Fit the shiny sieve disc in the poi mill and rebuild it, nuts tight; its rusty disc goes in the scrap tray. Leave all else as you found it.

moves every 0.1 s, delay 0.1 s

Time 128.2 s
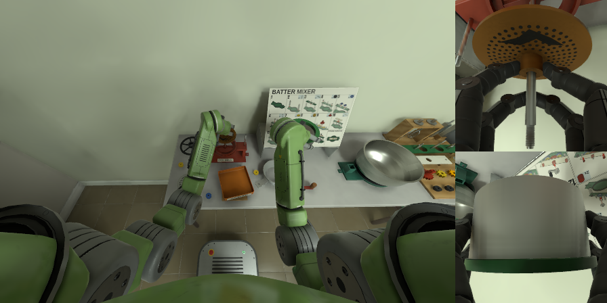C555 R573623362553564555428500569112t519434649i518562648m482568646r482429645e546625263 L495642394519578559405500530017t518516645i518483646m482495641r482505641e462632291 E500555

L499458498
L499461498499500501500
L499466498
L499475498
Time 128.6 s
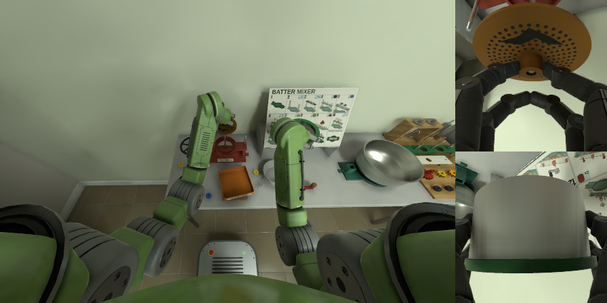C555 R573623362553564555428500569112t519434649i518562648m482568646r482429645e546625263 L495628394518579559405500530017t518516645i518483646m482495641r482505641e464625298 E500555

L500485498
L500492499
L499496499
hold
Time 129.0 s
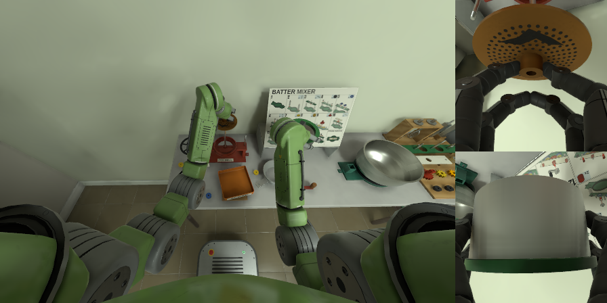C555 R573623362553564555428500569112t519434649i518562648m482568646r482429645e546625263 L495624394518579559405500530017t518516645i518483646m482495641r482505641e465623299 E500555

hold
L501496493501499499500
L503494486
L506492476
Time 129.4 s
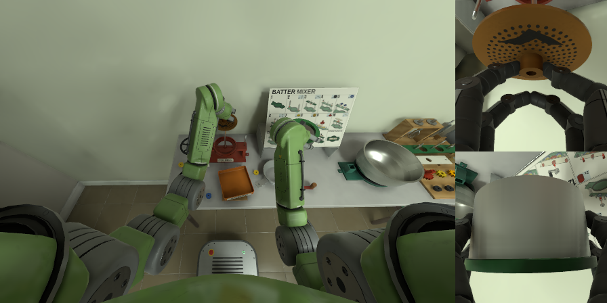C555 R573624362553564555428500569112t519434649i518562648m482568646r482429645e546625263 L496623390518578560404500529017t518516645i518483646m482495641r482505641e465624297 E500555

L509492466501499499500
L511499457
L512510453501499499500
L510523455501498499500
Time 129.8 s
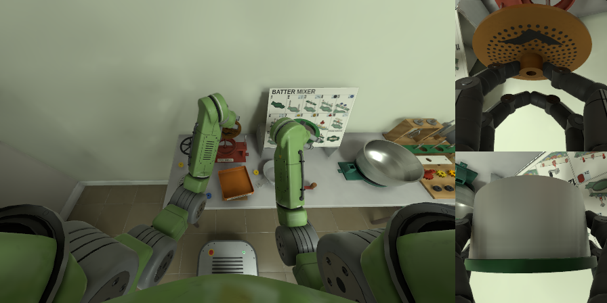C555 R573623362553564555428500569112t519434649i518562648m482568646r482429645e546625263 L501625373518577562404501527017t518516645i518483646m482495641r482505641e466630286 E500555

L508533460
L507540466500498500500
L507543470
L507544473500498499500
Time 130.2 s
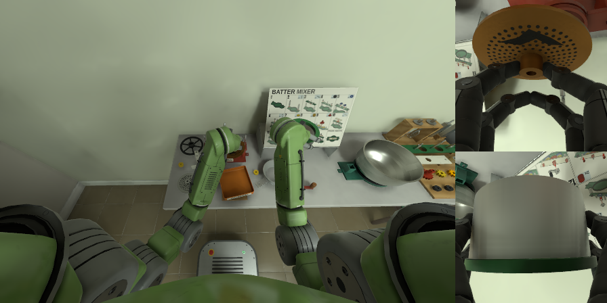C555 R573623362553564555428500569112t519434649i518562648m482568646r482429645e546625263 L504641360517576562403501525017t518516645i518483646m482495641r482505641e461640269 E500555

L507545474
L506546476499498500500
L506547477
L506547479499498501500
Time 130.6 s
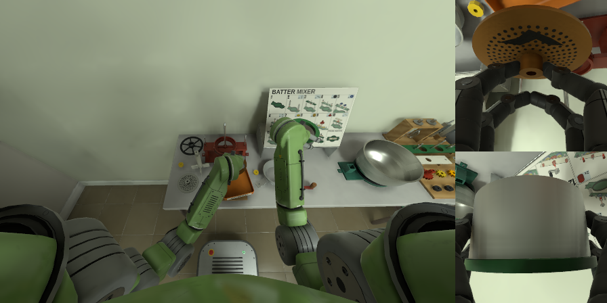C555 R573623362553564555428500569112t519434649i518562648m482568646r482429645e546625263 L507665349515577562402501521017t518516645i518483646m482495641r482505641e454646256 E500555

L506546481
L505541484499499500500
L504535488498499500500
L503527492499499500500
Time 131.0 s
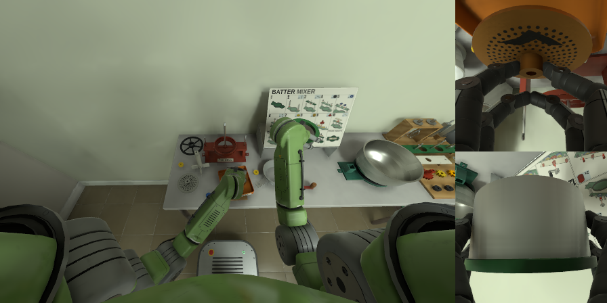C555 R573623362553564555428500569112t519434649i518562648m482568646r482429645e546625264 L510682344513578561402501519017t518516645i518483646m482495641r482505641e450648250 E500555

L501520496
L500516498
L499515498
L499513498
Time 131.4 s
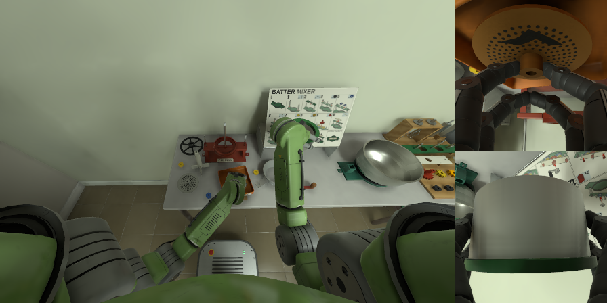C555 R573623362553564555428500569112t519434649i518562648m482568646r482429645e546625263 L510690343513578562402501519017t518516645i518483646m482495641r482505641e449648249 E500555

L499510498
hold
L499501499t500480491i500530485m500518490r500482490
Lt500493497i500511496m500507497r500493497
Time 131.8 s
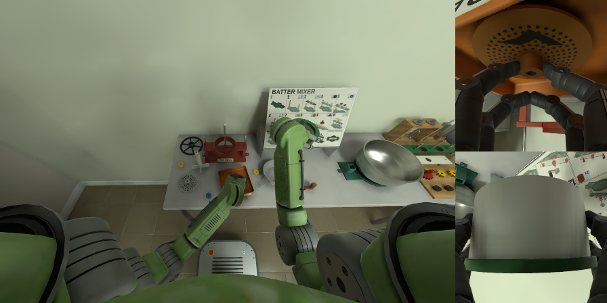C555 R573623362553564555428500569112t519434649i518562648m482568646r482429645e546625263 L510693343513578561402501519017t518517645i518483646m482495641r482505641e449648249 E500555

Lt500501500i500499500m500499500r500501500
Lt500501500i500499500
Lt500501500i500499500m500499500r500501500
Lt500502500i500499500m500498500r500502500
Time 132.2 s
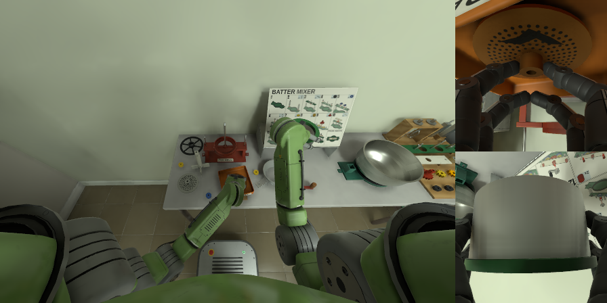C555 R573623362553564555428500569112t519434649i518562648m482568646r482429645e546625264 L510693343513578562402501519022t518519646i518481647m482492642r482507642e449648249 E500555

Lt500506500i500495500m500492501r500508501
Lt500512500i500489500m500484503r500517503
Lt500509501i500491500m500483504r500518504
Lt500504500m500486503r500515503
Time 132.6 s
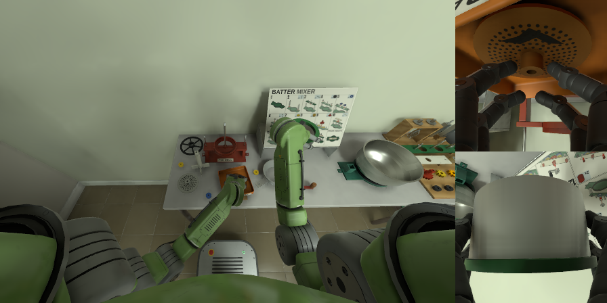C555 R573623363553564555428500569112t519434649i518562648m482568646r482429645e546625264 L510693343513578561402501519040t518529646i518473647m482480644r482520645e449648249 E500555

Rt500535502 Lm500492502
Lm500495501
Lr500502501
L500499499t500501501
hold
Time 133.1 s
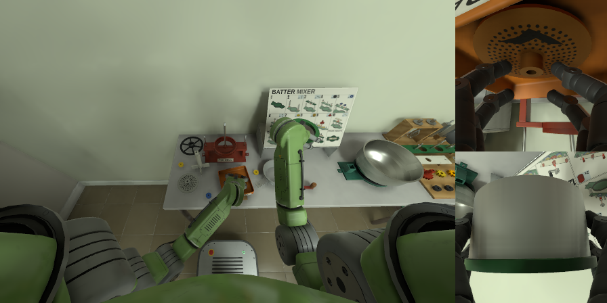C555 R573623363553564555428500569112t519434649i518562648m482568646r482429645e546625264 L510693343513578561402501519042t518529647i518471647m482471646r482529647e449648249 E500555

Lr500501500
hold
L499499498
L499495495
L498491492
L496485487500499500500
